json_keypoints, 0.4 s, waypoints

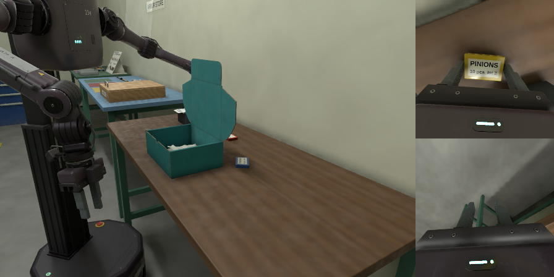R 427 -433 44, 14 -5 -99, 0 100 -5, 40. L 407 661 16, 18 7 -98, 36 -93 0, 78. Base. Camera 876 -947 446, -25 91 -33, 96 27 0
{"right": {"points": [410.3, -426.5, 162.5, 426.6, -462.6, 45.4, 426.5, -403.1, 42.2]}, "left": {"points": [385.8, 652.8, 133.6, 425.0, 615.0, 15.9, 389.4, 706.7, 15.7]}, "base": [0.0, 0.0, 0.000]}

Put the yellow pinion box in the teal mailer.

{"right": {"points": [410.1, -426.7, 162.6, 426.3, -462.7, 45.4, 426.3, -403.1, 42.3]}, "left": {"points": [386.2, 654.0, 133.5, 423.8, 620.3, 15.8, 391.3, 703.9, 15.7]}, "base": [0.0, -0.1, 0.000]}
